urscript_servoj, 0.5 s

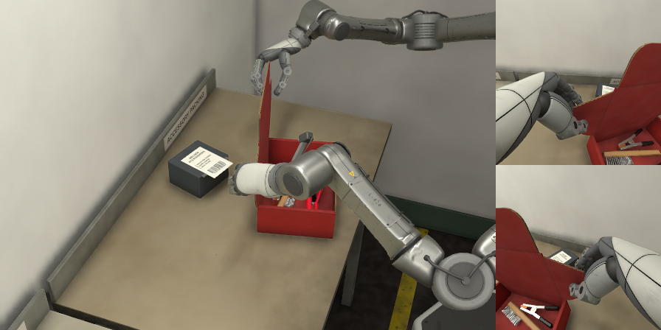R joints 41 47 -28 97 64 -57 53, 749 -212 1006, 0 64 -77, 100 -1 -1, 19, tips 16 35 133, 24 69 135, 6 71 135, -11 71 131. L joints 42 40 -26 97 57 -61 54, 752 162 1006, 0 -64 -77, -100 1 0, 23, tips 16 -32 134, 25 -70 135, 7 -72 135, -11 -71 131. Torso joints 745. Base. Camera 654 1302 1979, 8 -77 -63, -99 -11 1
servoj([0.7144, 0.8205, -0.4815, 1.6982, 1.1107, -0.9943, 0.9165]) # right
rq_move(208) # right
set_thumb([0.016, 0.035, 0.133]) # right
set_index([0.024, 0.069, 0.135]) # right
set_middle([0.006, 0.071, 0.135]) # right
set_ring([-0.011, 0.071, 0.131]) # right
servoj([0.7274, 0.6900, -0.4519, 1.7011, 0.9972, -1.0679, 0.9361]) # left
rq_move(199) # left
set_thumb([0.016, -0.032, 0.134]) # left
set_index([0.025, -0.070, 0.135]) # left
set_middle([0.007, -0.072, 0.135]) # left
set_ring([-0.011, -0.071, 0.131]) # left
set_torso([0.745])
set_base([0.000, 0.000, 0.0000])

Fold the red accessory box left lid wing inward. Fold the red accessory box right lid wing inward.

servoj([0.7141, 0.8169, -0.4837, 1.6976, 1.1054, -0.9928, 0.9182]) # right
rq_move(207) # right
set_thumb([0.016, 0.034, 0.134]) # right
set_index([0.025, 0.067, 0.135]) # right
set_middle([0.006, 0.068, 0.136]) # right
set_ring([-0.011, 0.069, 0.131]) # right
servoj([0.7275, 0.6866, -0.4536, 1.7004, 0.9927, -1.0661, 0.9383]) # left
rq_move(226) # left
set_thumb([0.016, -0.038, 0.132]) # left
set_index([0.024, -0.067, 0.134]) # left
set_middle([0.007, -0.068, 0.134]) # left
set_ring([-0.011, -0.068, 0.131]) # left
set_base([0.000, 0.000, 0.0001])
